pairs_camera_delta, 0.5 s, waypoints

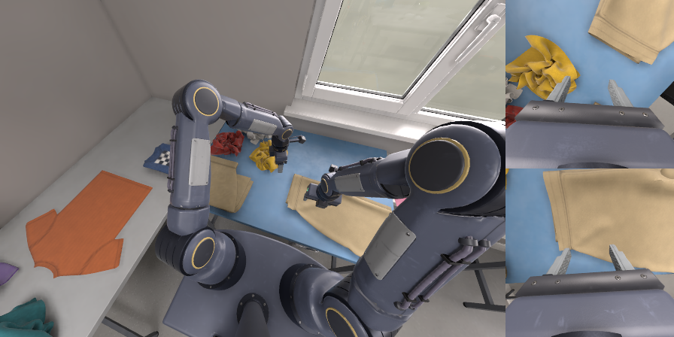R 258 133 690, 7 40 91, 95 25 -18, 74. L 124 -24 792, 10 54 83, 3 84 -55, 72. Base. Camera 1555, 0 -56 -83

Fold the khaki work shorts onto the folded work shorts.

R: position x=-17 y=-1 z=+12 rotation rx=+1.0 ry=+1.1 rz=-0.5 grip=-1 | L: position x=+49 y=+0 z=+6 rotation rx=+0.4 ry=+19.1 rz=+25.7 | base forward=+0 left=+0 turn_left=+0.0
